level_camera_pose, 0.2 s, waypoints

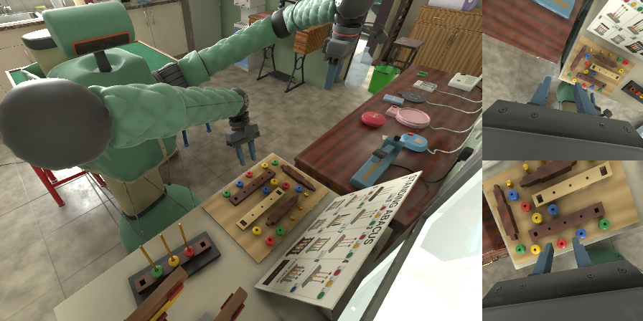R 24 572 587, 21 93 -31, -81 -1 -58, 37. L 269 311 652, 0 100 0, -58 0 -81, 44. Camera 675, 0 70 71, 100 0 0
R506643397521593469419499442037 L567578413500600500442500419044

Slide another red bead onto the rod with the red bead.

R508652399522593470419500442037
